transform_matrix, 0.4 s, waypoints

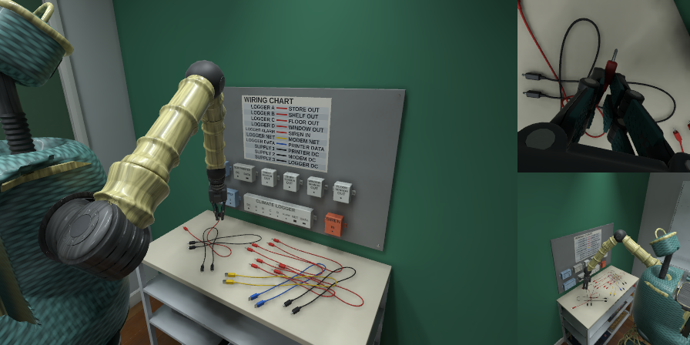R 744 84 124, 9 8 -99, 61 -79 0, 11. Camera -180 -747 766, 79 52 -34, 54 -84 -2
matrix: 0.789 0.607 0.094 0.744 0.602 -0.795 0.078 0.084 0.122 -0.005 -0.993 0.124; gripper: 0.011

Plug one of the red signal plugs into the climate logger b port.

matrix: 0.977 0.185 0.108 0.752 0.184 -0.983 0.021 -0.035 0.110 -0.001 -0.994 0.135; gripper: 0.000
